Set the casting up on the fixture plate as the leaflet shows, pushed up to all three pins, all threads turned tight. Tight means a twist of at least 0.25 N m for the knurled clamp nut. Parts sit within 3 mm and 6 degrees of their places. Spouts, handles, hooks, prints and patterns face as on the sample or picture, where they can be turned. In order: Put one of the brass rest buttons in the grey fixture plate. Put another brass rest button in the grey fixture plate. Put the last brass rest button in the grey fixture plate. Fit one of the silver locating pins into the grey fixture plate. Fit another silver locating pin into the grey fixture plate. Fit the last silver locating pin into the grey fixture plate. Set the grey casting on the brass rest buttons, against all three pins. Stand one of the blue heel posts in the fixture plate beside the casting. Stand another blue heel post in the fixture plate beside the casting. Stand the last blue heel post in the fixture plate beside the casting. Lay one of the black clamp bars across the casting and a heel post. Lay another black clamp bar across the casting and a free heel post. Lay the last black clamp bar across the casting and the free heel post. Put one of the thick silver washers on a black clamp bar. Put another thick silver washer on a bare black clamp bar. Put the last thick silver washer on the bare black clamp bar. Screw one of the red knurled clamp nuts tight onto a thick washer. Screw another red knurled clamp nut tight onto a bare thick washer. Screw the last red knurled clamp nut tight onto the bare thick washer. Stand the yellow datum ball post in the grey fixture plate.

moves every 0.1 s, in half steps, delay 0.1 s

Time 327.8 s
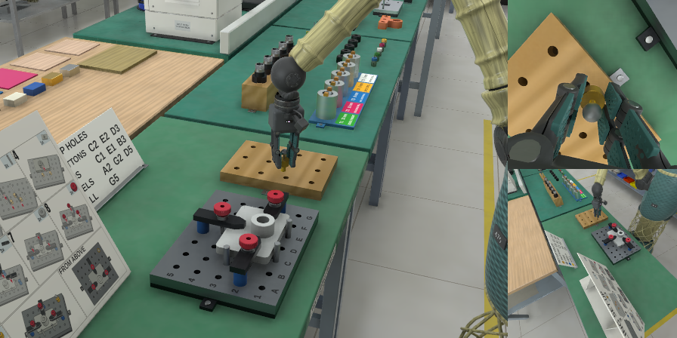C529 R528676599500600500403500477025e616539616

R448486455
R441490450e456512471
R434494443e448518470
R428498440e443522463
R427502440e442524458
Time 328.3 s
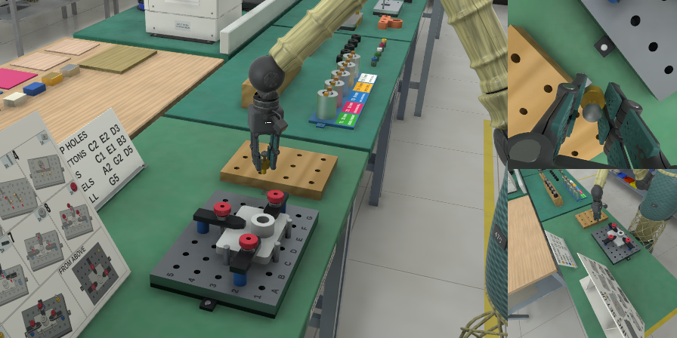C529 R514673587501600500403501477025e606541608

R432506441e443526461
R443510449e451524466
R450512458e456524471
R461516467e463522476
R470520475e469522481
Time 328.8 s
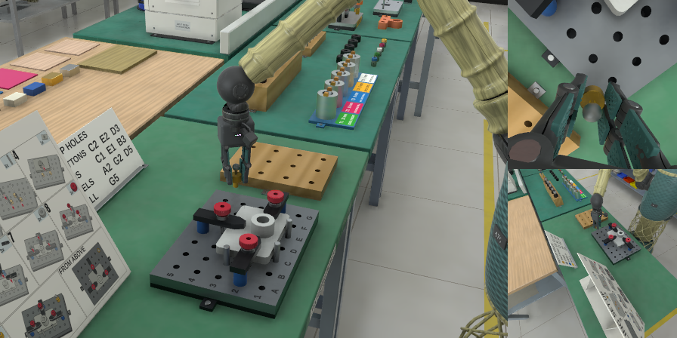C529 R496675572501600500403501477025e591548597

R480522483e476518488
R491522491
R497514495
hold
hold
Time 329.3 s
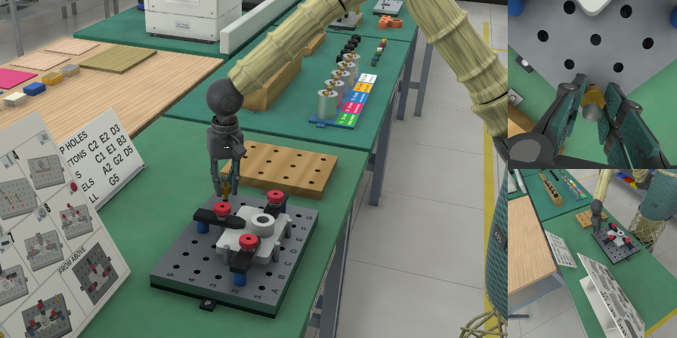C529 R491681568500600500403500477025e585552594

hold
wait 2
R500500502
R500502502
R500506500
R502508500
